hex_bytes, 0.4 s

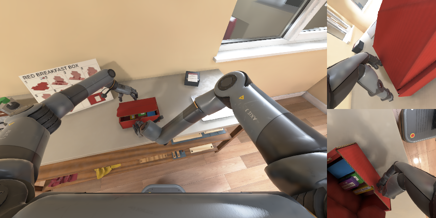R -156 608 366, -61 25 75, 6 96 -27, 0, tips 14 41 122, 24 49 124, 6 52 125, -13 51 121. L -244 589 546, -5 99 13, -98 -3 -18, 85, tips 17 4 124, 28 -97 126, 6 -97 124, -17 -98 121. Base. Head 0 52. Camera 669, 0 79 62, 100 0 0

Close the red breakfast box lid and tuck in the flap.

73774160A800800800ED77F576580D80987080C80087E8087F98698008008008008008008001BC8008008007FE8057EE800800800800800800800800800800800
